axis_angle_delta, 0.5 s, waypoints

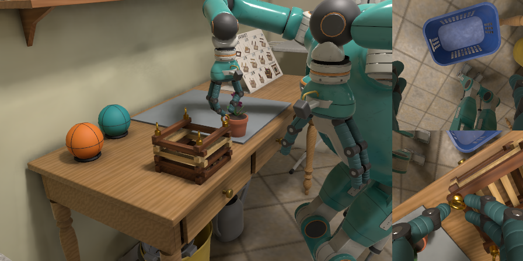R 411 -10 174, 0 0 -100, 92 39 0, 17, tips 0 -18 145, 12 16 146, -12 17 146. L 310 424 219, 0 0 -100, 56 -83 1, 126, tips 0 75 145, 12 -74 147, -12 -74 147. Base. Camera 551 946 514, -5 -92 -39, -100 7 -5

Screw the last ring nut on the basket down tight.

right position: 0.2 -0.4 0.0; rotation: 0.00 0.00 1.00 68.3; gripper: 2.0; thumb: 0.0 -0.2 0.0; index: 0.0 0.2 0.1; middle: 0.0 0.2 0.1
left position: 0.0 0.0 0.0
base: 0.0 0.0 0.0
